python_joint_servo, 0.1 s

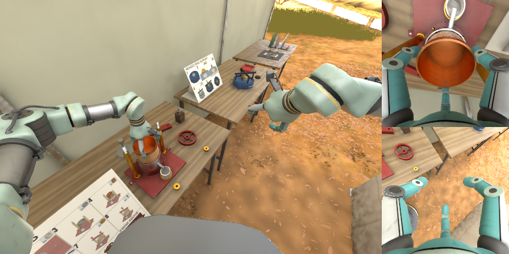R joints 98 50 -84 130 -153 106 -43, 530 -205 419, 67 2 -74, 0 -100 -2, 80, tips 0 -48 147, 41 24 147, -41 24 147. L joints 80 43 -95 87 -125 94 -150, 542 271 173, 0 1 -100, -97 -23 0, 106, tips 0 62 147, 52 -29 147, -53 -30 147. Torso joints 498. Base. Head 6 44. Camera 109 8 737, 71 7 -70, 10 -100 0
right.servo_j([1.709, 0.872, -1.459, 2.276, -2.676, 1.858, -0.758])
right.gripper.move(0.080)
right.move_thumb(0.000, -0.048, 0.147)
right.move_index(0.041, 0.024, 0.147)
right.move_middle(-0.041, 0.024, 0.147)
left.servo_j([1.401, 0.743, -1.652, 1.516, -2.184, 1.641, -2.610])
left.gripper.move(0.106)
left.move_thumb(0.000, 0.062, 0.147)
left.move_index(0.052, -0.029, 0.147)
left.move_middle(-0.053, -0.030, 0.147)
torso.move(0.498)
base.move(0.000, 0.000, 0.000)
head.move(0.099, 0.764)

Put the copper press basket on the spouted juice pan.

left.servo_j([1.392, 0.741, -1.652, 1.510, -2.186, 1.633, -2.609])
left.gripper.move(0.091)
left.move_thumb(0.000, 0.035, 0.146)
left.move_index(0.013, -0.008, 0.139)
left.move_middle(-0.014, -0.009, 0.140)
head.move(0.098, 0.764)
